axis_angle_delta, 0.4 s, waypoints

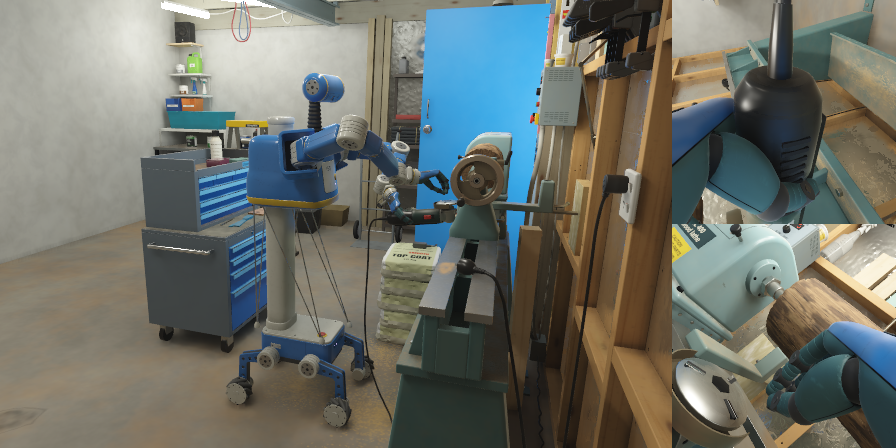R 625 -17 1042, 61 29 -74, 56 50 66, 0, tips 15 44 123, 22 54 125, 4 49 125. L 490 32 901, 80 4 -59, -5 100 1, 37, tips 25 -26 123, 19 -76 126, 9 -79 125. Base. Camera 837 -1998 1373, -31 92 -24, 95 32 1

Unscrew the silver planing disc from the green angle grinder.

right position: -0.2 0.0 0.1; rotation: 0.17 -0.98 0.05 0.1; thumb: 0.0 0.2 -0.1; index: 0.0 -0.2 -0.1; middle: 0.0 -0.1 0.0
left position: 0.7 0.0 0.8; rotation: 0.54 -0.64 -0.55 5.5; gripper: 2.2; thumb: -0.4 -3.7 -1.7; index: 0.0 1.2 -0.1; middle: -0.5 1.8 -0.5
base: 0.0 0.0 0.0
